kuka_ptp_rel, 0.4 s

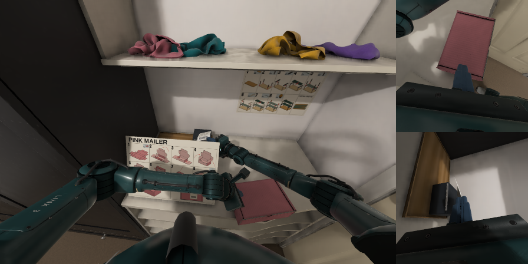R joints 42 32 -66 70 45 6 -82, 644 -111 916, 80 57 -21, 17 12 98, 0. L joints 60 5 -98 99 38 -51 22, 339 -187 905, 20 -60 -78, -98 -15 -14, 0. Torso joints 483. Base. Head -5 40. Camera 114 -7 1421, 76 -6 -64, -8 -100 0

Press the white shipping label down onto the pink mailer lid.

R: PTP_REL {A1 -0.85, A2 7.81, A3 -2.55, A4 6.36, A5 0.28, A6 2.49, A7 3.22}
R: GRIP(0.7)
L: PTP_REL {A1 -0.01, A2 -0.09, A3 -0.01, A4 -0.03, A5 -0.04, A6 -0.07, A7 0.04}
